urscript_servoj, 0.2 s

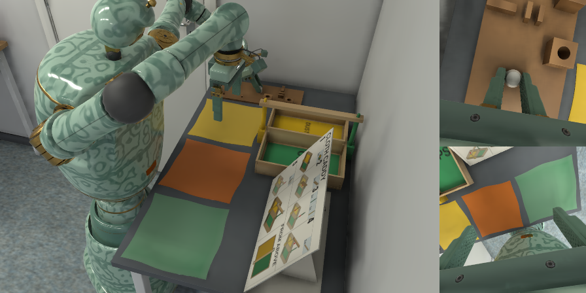R joints 140 9 -94 87 -91 117 -141, 411 11 398, 0 0 -100, 0 -100 0, 110. L joints 77 112 -107 97 115 -26 -15, 298 652 30, 47 6 -88, 13 -99 0, 22. Torso joints 267. Base. Camera 714 -743 971, -30 69 -66, 92 39 0
servoj([2.4406, 0.1622, -1.6334, 1.5134, -1.5823, 2.0382, -2.4633]) # right
rq_move(0) # right
servoj([1.3500, 1.9620, -1.8760, 1.6995, 2.0052, -0.4598, -0.2639]) # left
rq_move(203) # left
set_torso([0.267])
set_base([0.000, 0.000, 0.0000])

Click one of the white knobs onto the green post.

servoj([2.4410, 0.1632, -1.6329, 1.5149, -1.5821, 2.0383, -2.4627]) # right
servoj([1.3362, 1.9838, -1.8387, 1.7200, 2.0013, -0.4889, -0.2418]) # left
rq_move(255) # left
